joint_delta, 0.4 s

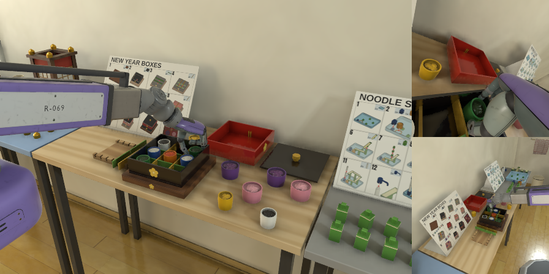R joints 2 72 94 -41 -47 65, 698 -100 68, 6 -8 -99, 70 -71 10, 23, tips 14 16 122, 15 74 123, 7 35 83, -8 31 75, -18 31 66. Torso joints 691. Base. Camera -168 -598 619, 79 42 -45, 47 -88 0

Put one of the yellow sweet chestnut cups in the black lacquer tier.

R497534494518473473506t501498500i500505500m500501503r499501503l500501504 B500500500
